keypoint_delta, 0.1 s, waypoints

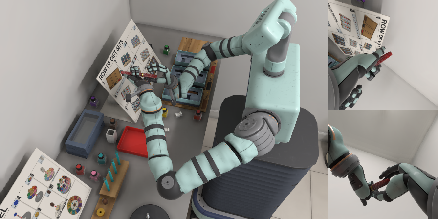R -66 835 818, -92 -31 -23, 30 -95 8, 34, tips 12 15 104, 20 63 105, 5 62 105. L -123 779 830, -17 -73 66, 33 -68 -66, 0, tips 55 -80 67, 19 -38 47, 4 -37 45. Base. Camera 1142, 0 79 61, 100 0 0

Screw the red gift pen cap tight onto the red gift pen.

R500500500501496504500504497t500500500i501500500m500499500 L501497499497508507497509506t499499500i500498499m500497500 B501501500
